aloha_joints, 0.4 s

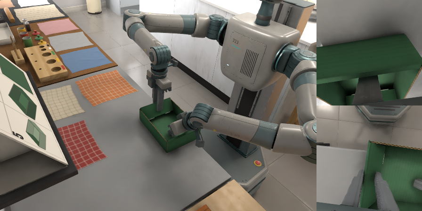R joints 96 31 -93 112 95 -88 86, 544 -105 837, 0 0 -100, 10 100 0, 26. L joints 89 39 -97 106 106 -51 -35, 572 33 799, -4 -59 -81, 100 -10 2, 0. Torso joints 549. Base. Camera 1086 564 1549, -49 -60 -64, -79 61 4
[1.553, 0.673, -1.692, 1.859, 1.851, -0.897, -0.619, 0.00, 1.683, 0.541, -1.628, 1.948, 1.658, -1.535, 1.501, 0.20, 0.549, 0.000, 0.000, 0.000]

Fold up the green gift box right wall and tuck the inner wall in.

[1.547, 0.668, -1.699, 1.855, 1.844, -0.895, -0.616, 0.00, 1.674, 0.546, -1.633, 1.950, 1.648, -1.530, 1.497, 0.18, 0.548, 0.000, 0.000, 0.000]
